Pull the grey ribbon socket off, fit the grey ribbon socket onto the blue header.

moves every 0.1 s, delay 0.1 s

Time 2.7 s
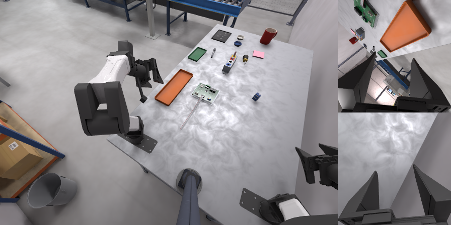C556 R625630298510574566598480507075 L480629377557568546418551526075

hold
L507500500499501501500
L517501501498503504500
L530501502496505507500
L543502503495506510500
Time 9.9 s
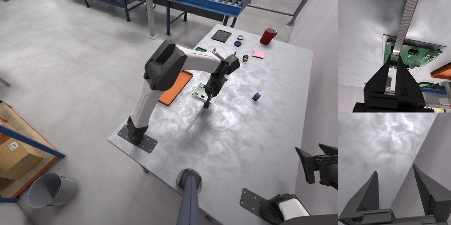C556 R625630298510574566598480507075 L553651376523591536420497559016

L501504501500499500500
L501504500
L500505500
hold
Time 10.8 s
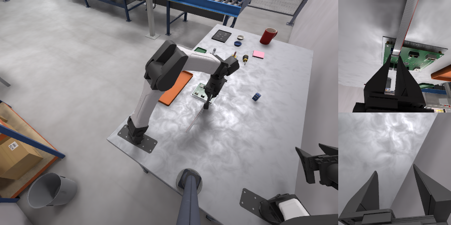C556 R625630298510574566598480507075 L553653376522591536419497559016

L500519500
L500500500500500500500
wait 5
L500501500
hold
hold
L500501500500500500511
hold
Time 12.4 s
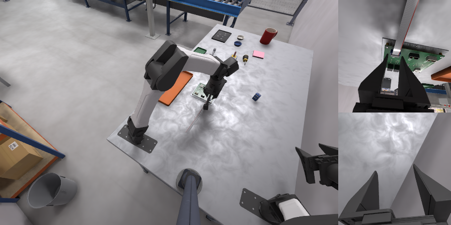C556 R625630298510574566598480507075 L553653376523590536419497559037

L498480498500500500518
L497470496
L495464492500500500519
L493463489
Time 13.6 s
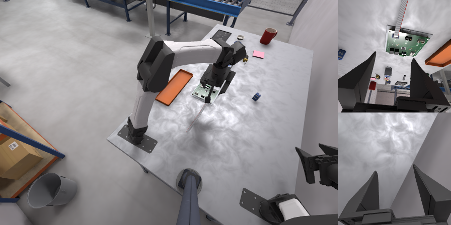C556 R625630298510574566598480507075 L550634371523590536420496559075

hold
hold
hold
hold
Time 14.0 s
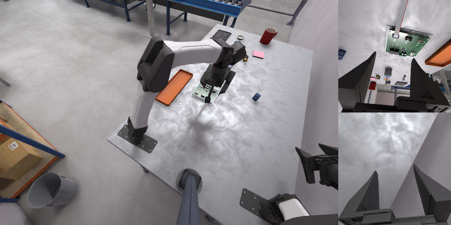C556 R625630298510574566598480507075 L550634371523591536420496559075

hold
hold
hold
hold
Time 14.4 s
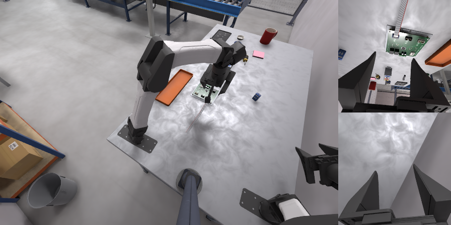C556 R625630298510574566598480507075 L550634371523591536420496559075

done
